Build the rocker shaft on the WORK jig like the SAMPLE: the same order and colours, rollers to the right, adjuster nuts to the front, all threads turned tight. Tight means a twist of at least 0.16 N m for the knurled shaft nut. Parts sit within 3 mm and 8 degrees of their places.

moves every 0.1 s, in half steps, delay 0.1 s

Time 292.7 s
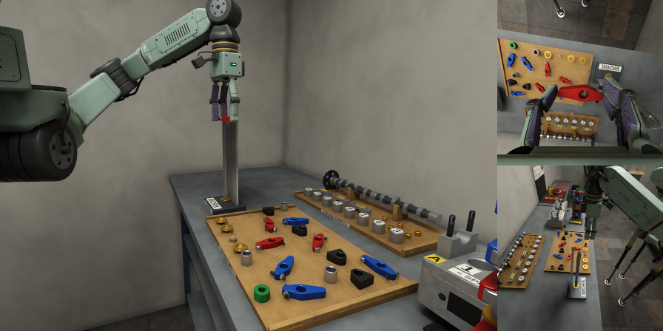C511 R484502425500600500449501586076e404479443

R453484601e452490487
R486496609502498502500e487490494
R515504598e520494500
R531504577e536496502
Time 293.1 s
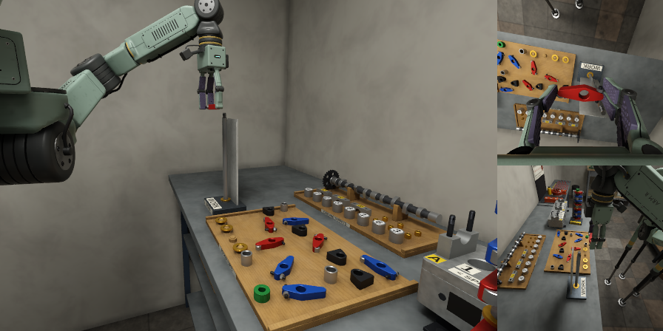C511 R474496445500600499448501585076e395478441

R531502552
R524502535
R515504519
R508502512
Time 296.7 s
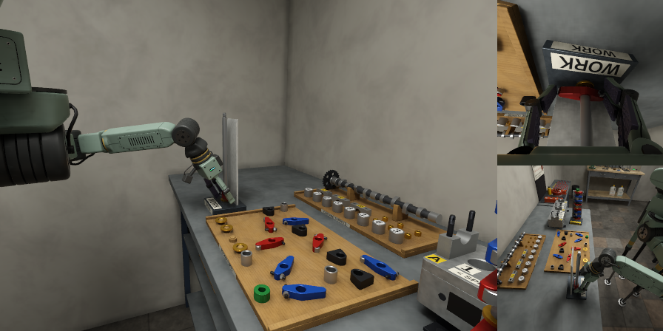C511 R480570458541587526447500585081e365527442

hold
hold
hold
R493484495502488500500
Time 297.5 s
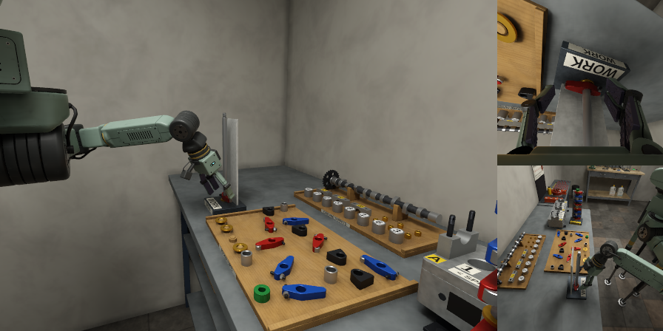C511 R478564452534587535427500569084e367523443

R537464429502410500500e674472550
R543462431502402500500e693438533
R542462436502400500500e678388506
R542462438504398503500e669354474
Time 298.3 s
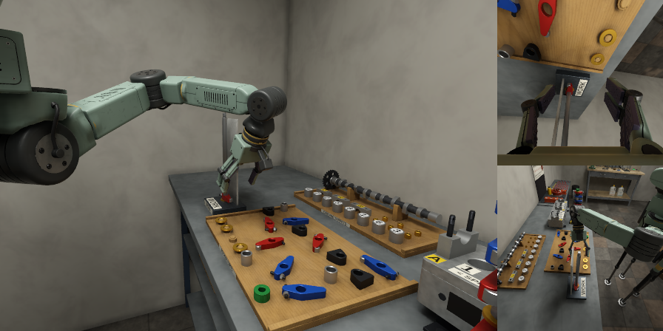C511 R494548424466585540424500435084e431486442

R540464438501392504500e574492463
R542462436501390504500e557488466
R544462437501390504500e538490472
R546462437499390504500e521500487
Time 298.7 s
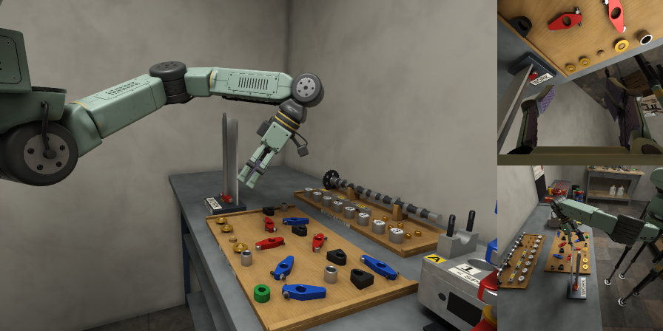C511 R503540411445584504493500400084e448483433

R549460434499388504500e505500497
R549458430497388504500e485492505
R554454426497388504500e470500517
R559452423496390501500e462516530
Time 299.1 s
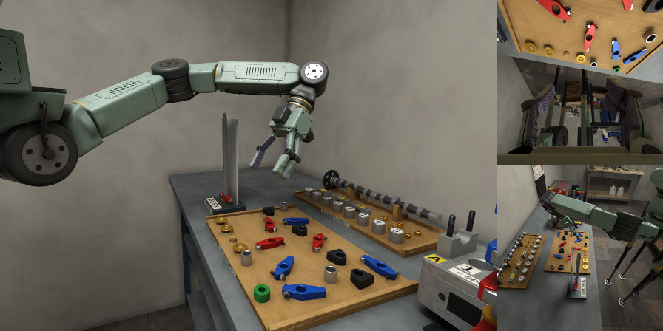C511 R513531396457582462567501426084e450481431

R561452422496398499500e463530534
R556454429496416499500e473530528
R548458438498438500500e490516512
R537468454498464498500e506512503
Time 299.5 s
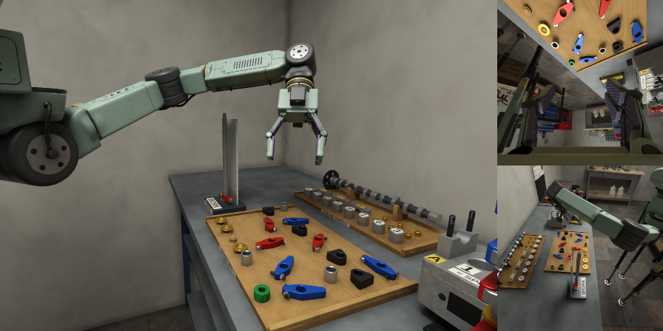C511 R525521380490581442599501484084e444485436

R526480468498484498500e514512499
R516488480e513508496
R508494489e509502496
Re505498497
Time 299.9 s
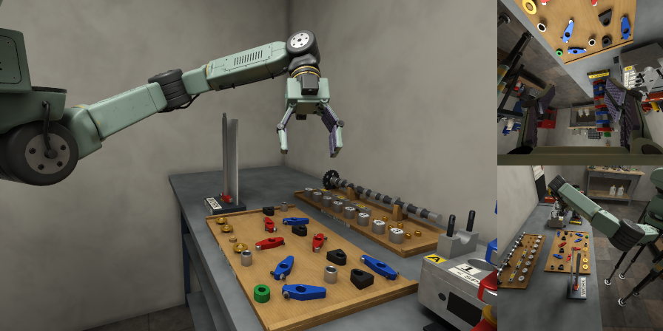C511 R530517374497581441600500496084e447487436

hold
R500500500
hold
hold
R497516485502496500460
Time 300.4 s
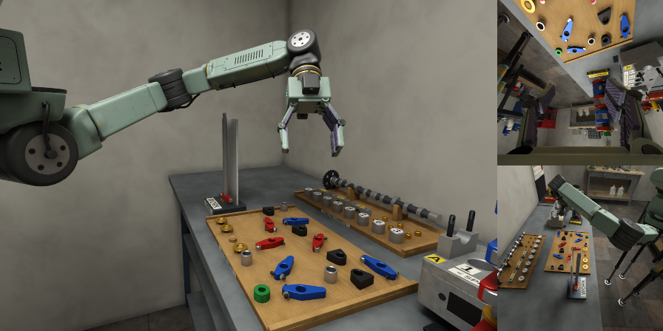C511 R530517374497581441600500496084e447487435

R491536470504490501460
R487560451512480500460e488508510
R485580436520470502464e493508507
R487590426530462503500e509496494
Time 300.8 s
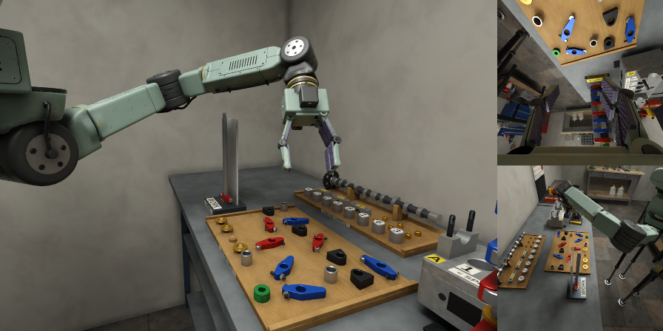C511 R528526366503584446600500506067e445487436

R490594429537456507500e531478473
R498590435539456511500e553468455
R508588447536456513500e572474438
R528576469534458514500e581492433
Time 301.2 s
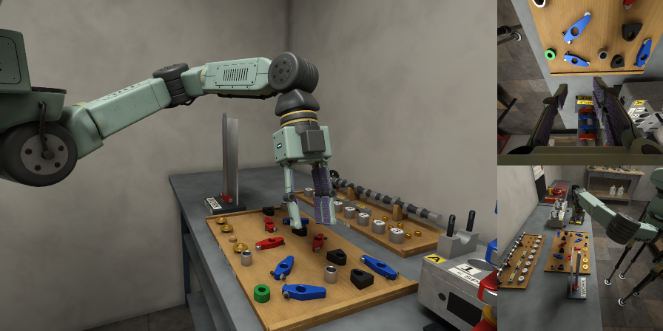C511 R527546352510595472593501536043e452484431

R547568490529460518500e577466412
R566550516525460517500e561440397
R589528549522460514500e553464410
R591524561514466511500e550506440
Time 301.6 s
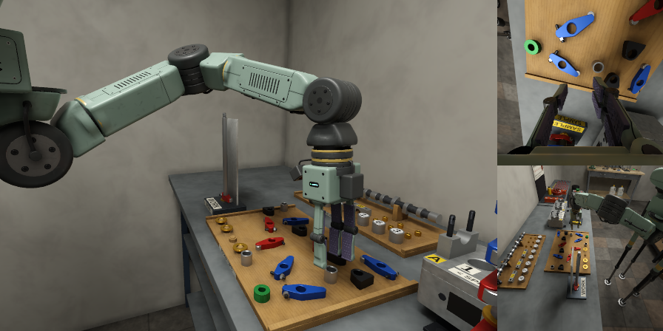C511 R538559351503600495579501562043e467477413

R568538549507478505500e537532474
R539546529502490500500
R516542513500496498500
R505528505
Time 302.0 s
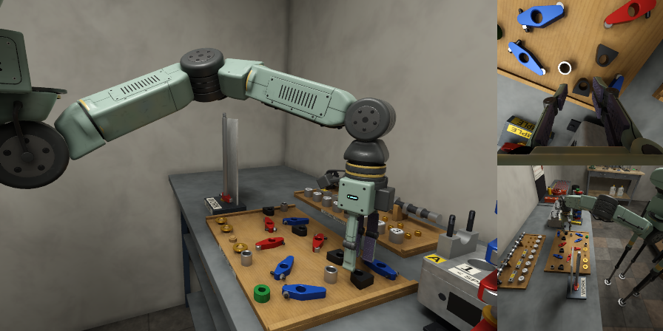C511 R551567360499600500569501572043e476481405

R500514498
R498508500
hold
R500500500
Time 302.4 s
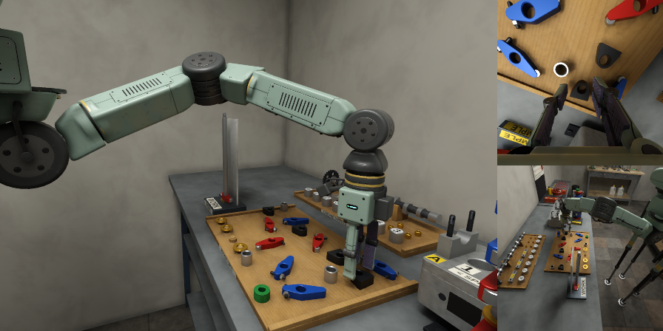C511 R551570360500600500569500573043e477483405

hold
hold
hold
R500510500
R500518500e505500493
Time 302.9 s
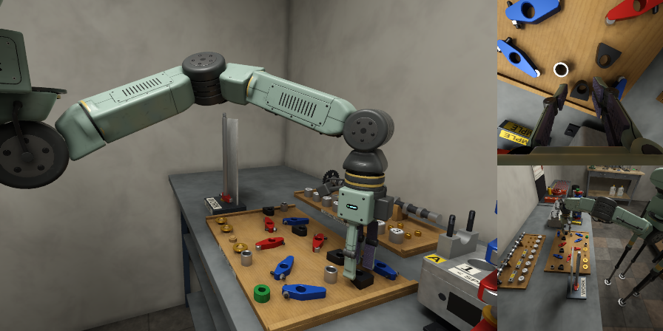C511 R551570360500600500569500573043e476483405

R500520498e505500493
R500514498500500500489e503500494
hold
hold
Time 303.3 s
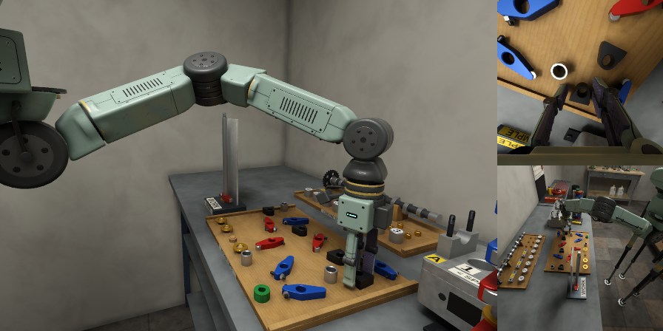C511 R551573360500600500569500573041e477484404

hold
R500498500500500500496
R500480500
R500458500500502500495
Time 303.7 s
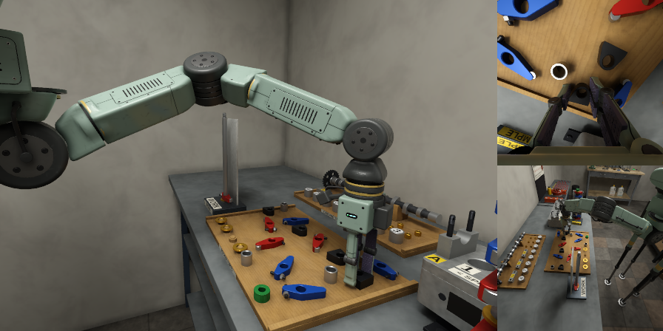C511 R551573360500600500569500572032e477484404

R500428502500506500500e487480506
R497408506500518500500e484496523
R492388513500544500500e483516540
R484382523500570500500e482528545
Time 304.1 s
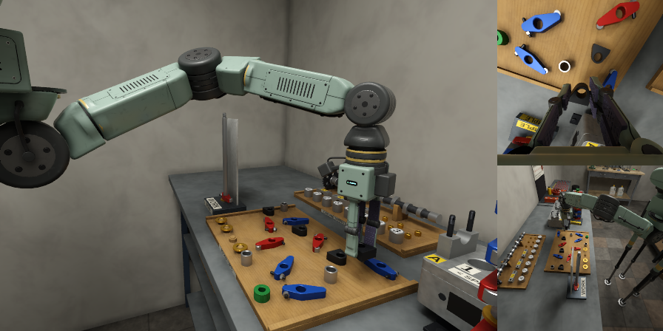C511 R550557361501600500576500565031e474480406

R475380536500590500500e477512538
R467384547502602500500
R462400554502606502500
R459414558502610502500
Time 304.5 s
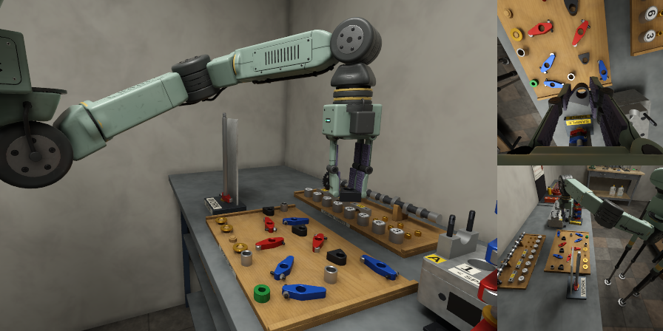C511 R545532369501600500600499505031e469482415

R456428561500608502500
R454438565500608500500
R452446564500606500500
R451450566502608500500
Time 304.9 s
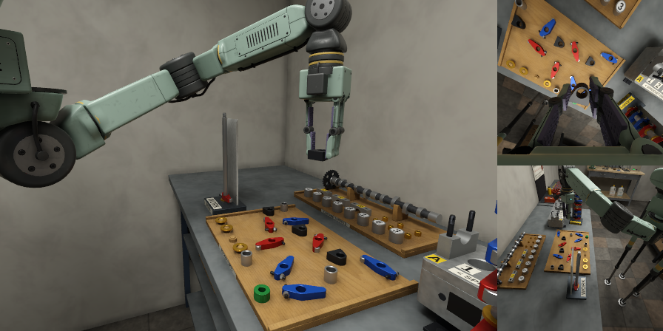C511 R536517382501600499574499433031e460480423

R453456567502608502500
R453460567502608502500
R451462568500606500500
R449464570500608500500e446492529
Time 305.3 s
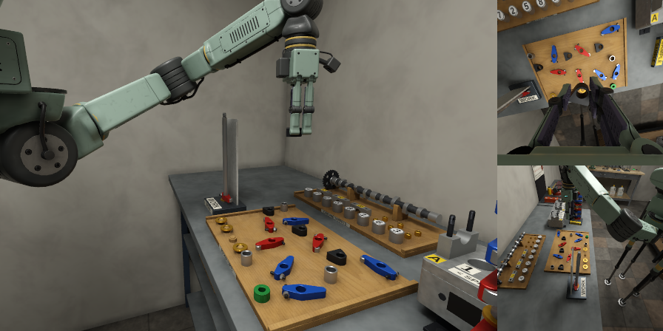C511 R526507396500600500505500400031e451481430

R448468572502608500500e441484524
R449470570502608500500e440482520
R446474572502608502500e444490518
R445476577502610502500e440490518
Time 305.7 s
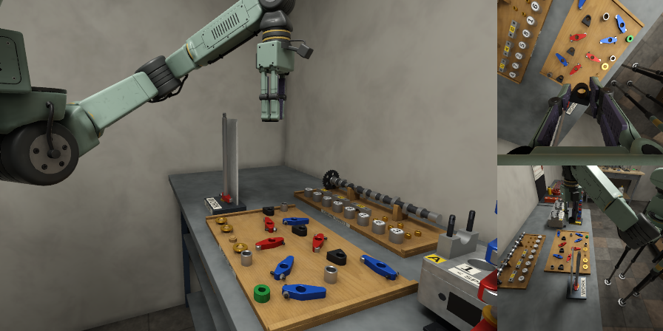C511 R515501411501600500433500426031e439480436

R443482579500608500500e434490516
R440484583500606500500e428486513
R435488588500608500500e427486509
R432488593502608500500e426486505
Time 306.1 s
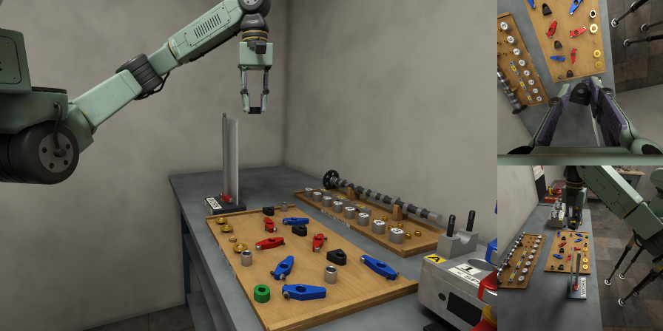C511 R502497429501600500400501495031e425478440

R432492595502600500500e430492504
R430492597502594502500e435490500
R435494588502578502500e445492498
R448498572502558500500e458494496
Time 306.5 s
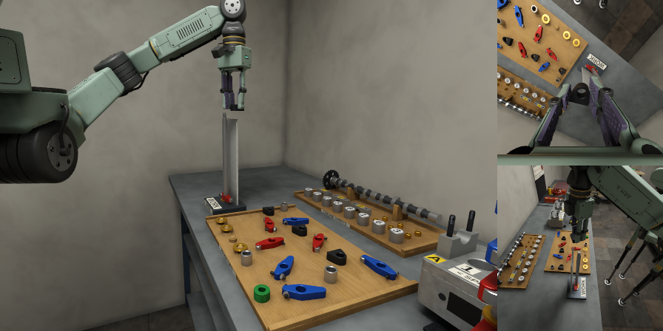C511 R488495449500600500420500561031e410476441

R464500552502534500500e472498497
R476500534500516500500e482498499
R487500518500506500500
R494502509
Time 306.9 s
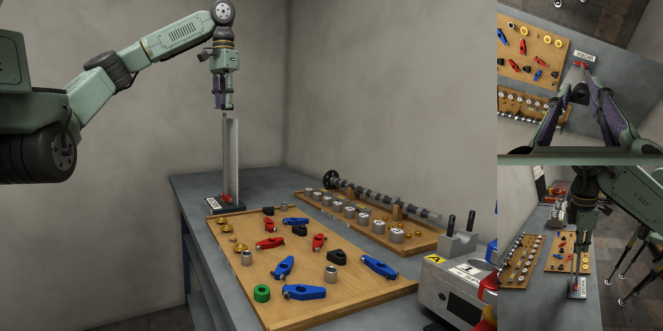C511 R481495459500600500436501577031e403475441

hold
R500500500
hold
hold
R500508500500502500500
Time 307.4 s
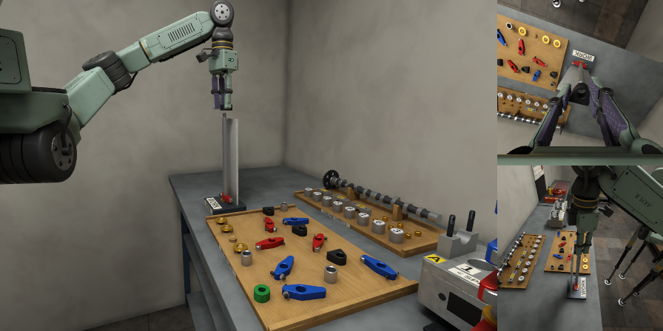C511 R480495460500600500436500577031e402475441

R500516500500504500500
R500524500
R500528500
R500532500
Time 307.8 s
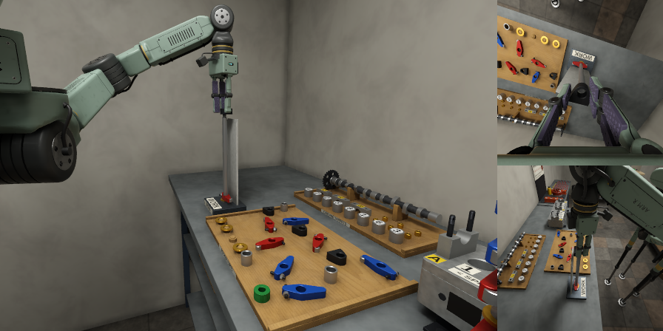C511 R481499459500600500437500578031e401477442

R500532500
R498534500505500495500
R500542500510500488500
R500552500516500479500
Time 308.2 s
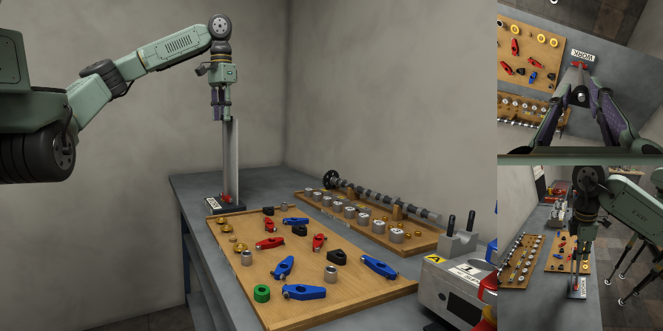C511 R480505459503600503437500578030e398480443

R500552498521500471500
R498548498526500468500
R498548498526500468500
R500552498524502470500
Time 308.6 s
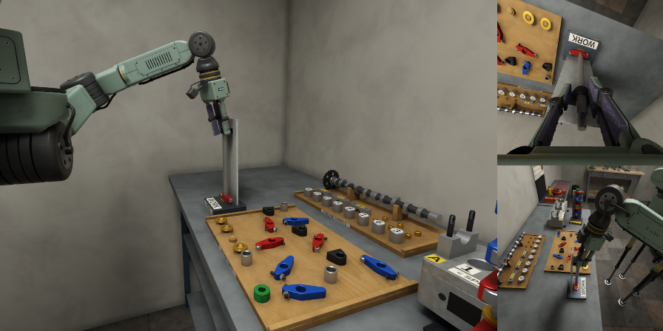C511 R479516459522596519437499578030e384489444

R500556498521502471500
R500568498514500480500
R502578498
R502586500
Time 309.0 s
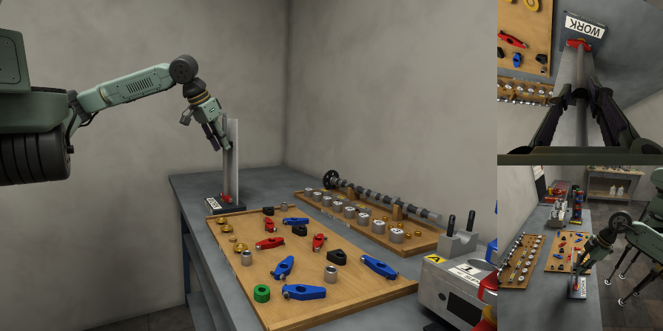C511 R479529459538587531437500578030e370501443

R502586500
R502588500
R502588500
R502586500
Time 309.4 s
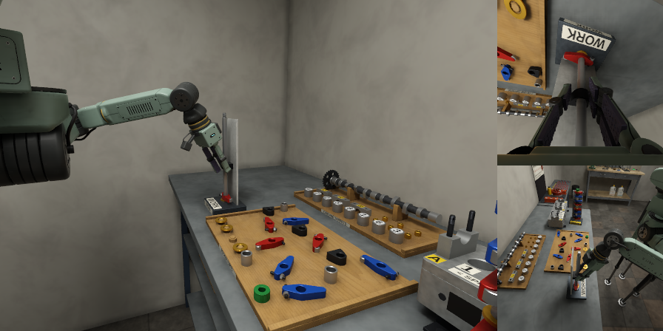C511 R479547459538587530437500578030e367510443

R502582500
R504566499
R504546501500502500510
R502526500
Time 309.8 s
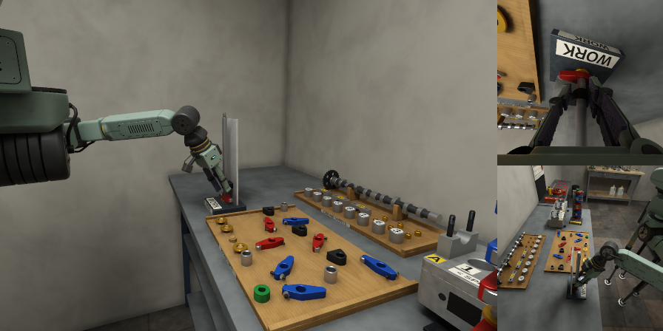C511 R479563459538587530437500578030e366518443

R502510500500500502500
hold
hold
hold
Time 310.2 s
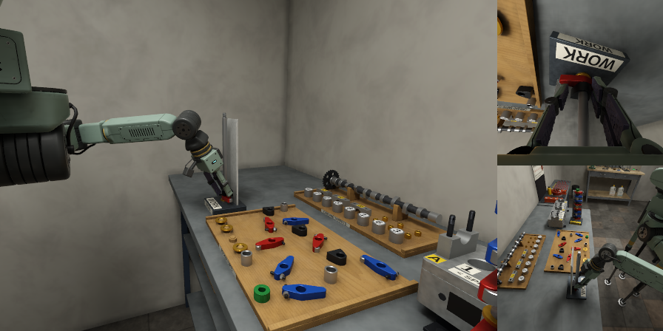C511 R479565458538587530438500578040e366520443

hold
hold
R498500502
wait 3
R491486492
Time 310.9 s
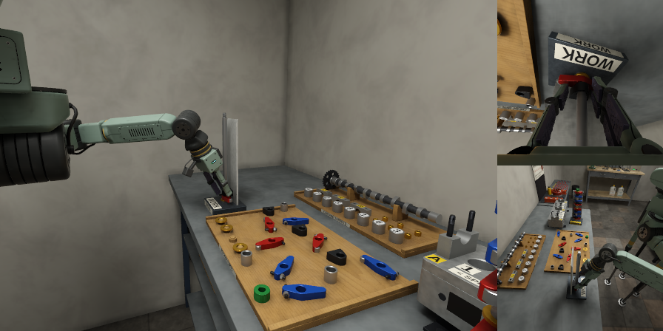C511 R479565459538588530437500578040e366519443

R477472484
R448470472500498500500
R430478459500492500540e440494463
R455478443497482504540e482480487
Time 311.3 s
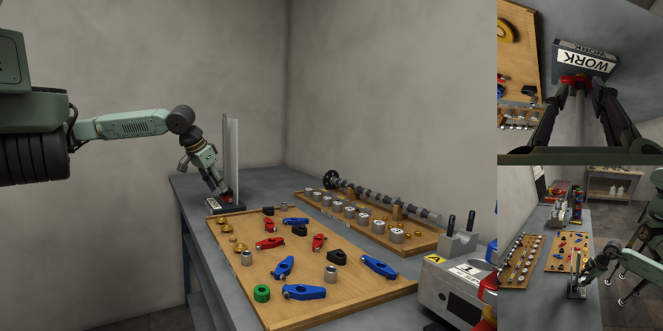C511 R474560456538587531437500578040e361517440

R504474436493472507540e546458525
R562472448488462512538e625436561
R602470462483454513500e674432570
R621470469479450513500
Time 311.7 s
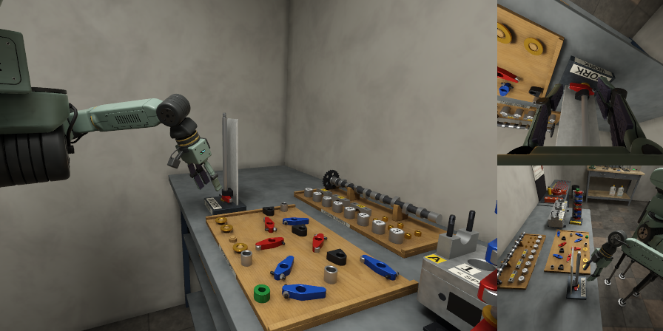C511 R473555444528590533423500564063e368510443

R621470469477450512500
R620470465476448510500
R619472463474448508500
R619474459473450503500
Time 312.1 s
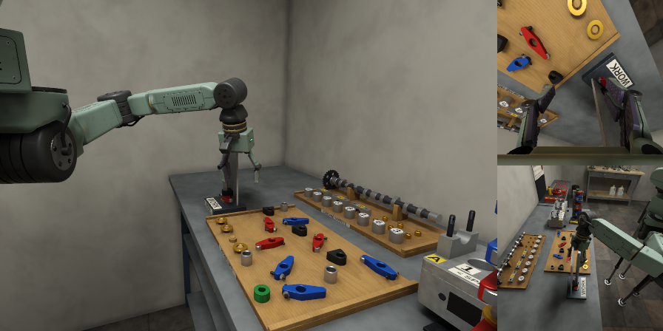C511 R498548437508597524405500531084e408499450

R615480458475454502500
R611510459478460500500
R602544462482466497500
R576582473489476496500
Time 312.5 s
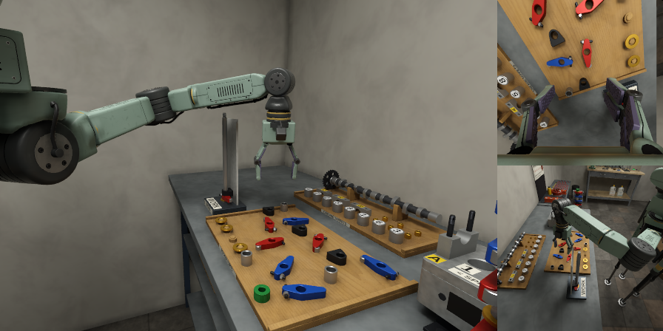C511 R523545428499600507400499497084e436498444

R546598484492486497500
R519594495
R506578499
R500554502e493536507
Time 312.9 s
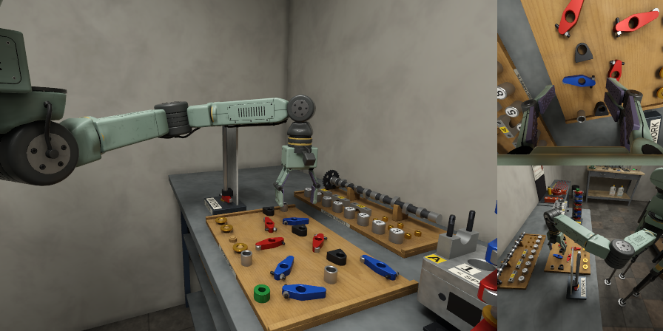C511 R534563423499600500401499485084e446508442

R500534500
R500520500
R500510500
hold
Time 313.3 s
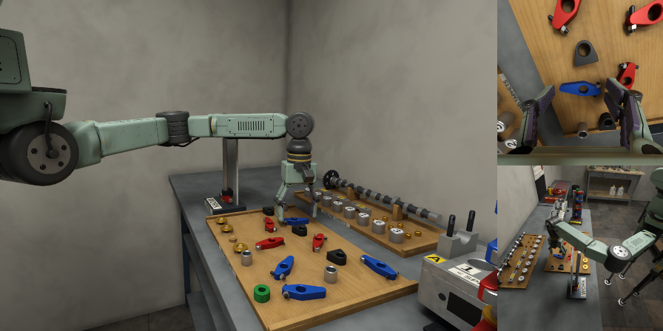C511 R534571423500600500401500485084e446513442

hold
hold
R500508500
R500516500
R500516500
